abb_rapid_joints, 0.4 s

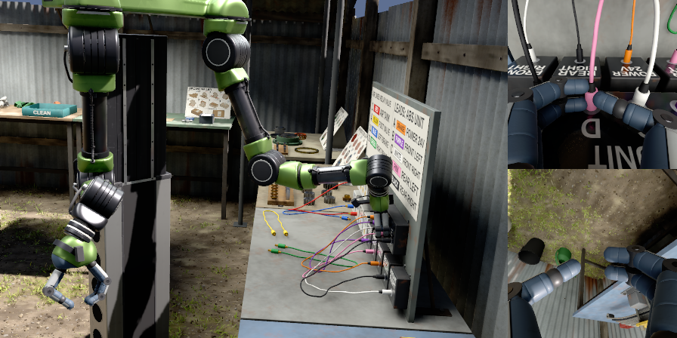R joints 26 -16 123 -35 -82 -103, 370 -418 192, 26 -5 -96, 18 98 0, 25, tips 0 -21 130, 12 20 131, -12 20 131. L joints 23 18 84 -42 -103 -81, 520 496 185, 12 10 -99, -62 78 0, 4, tips 0 9 126, 12 -12 131, -12 -12 131. Torso joints 821. Base. Camera 1353 -896 766, -69 68 -24, 70 72 5
T_ROB_R: MoveAbsJ [25.9,-16.3,123.5,-34.6,-82.1,-103.1], vmax, fine, tool0;
T_ROB_R: g_MoveTo 24.6;
T_ROB_R: Set_thumb [0.0,-21.3,129.9];
T_ROB_R: Set_index [11.5,20.4,131.1];
T_ROB_R: Set_middle [-11.5,20.4,131.1];
T_ROB_L: MoveAbsJ [23.3,18.4,84.0,-42.0,-102.5,-81.1], vmax, fine, tool0;
T_ROB_L: g_MoveTo 3.8;
T_ROB_L: Set_thumb [0.0,9.1,126.0];
T_ROB_L: Set_index [11.5,-11.6,130.7];
T_ROB_L: Set_middle [-11.5,-11.9,131.0];
Set_torso [821.1];
Set_base [0.0,0.0,0.0];

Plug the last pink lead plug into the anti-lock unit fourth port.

T_ROB_R: g_MoveTo 24.4;
T_ROB_R: Set_thumb [0.0,-21.2,129.9];
T_ROB_R: Set_index [11.5,20.5,130.5];
T_ROB_R: Set_middle [-11.5,20.8,130.7];
T_ROB_L: MoveAbsJ [23.3,18.4,84.1,-42.0,-102.6,-81.2], vmax, fine, tool0;
T_ROB_L: g_MoveTo 21.0;
T_ROB_L: Set_thumb [0.0,21.5,129.3];
T_ROB_L: Set_index [11.5,-19.7,130.6];
T_ROB_L: Set_middle [-11.5,-19.8,130.2];
Set_base [-0.3,-0.3,0.0];
